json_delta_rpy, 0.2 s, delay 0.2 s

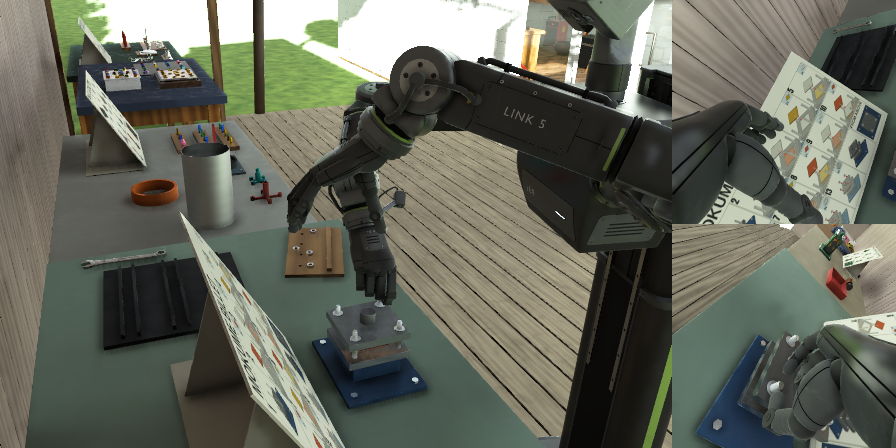R 448 111 97, 0 0 -100, -14 99 0, 12, tips 14 22 91, 15 56 92, 6 36 62, -8 34 55, -18 33 50. L 539 272 312, 0 0 -100, -94 34 0, 81, tips 13 10 103, 18 -89 104, 3 -90 105, -11 -90 102, -24 -88 86. Base. Camera 641 927 619, -13 -90 -42, -99 15 0

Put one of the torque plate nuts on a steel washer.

{"right": {"position": {"x": 9.2, "y": -42.9, "z": -1.8}, "rotation": {"roll": 0.0, "pitch": -0.1, "yaw": -1.0}}, "left": {"position": {"x": -0.2, "y": -0.3, "z": 0.1}}}
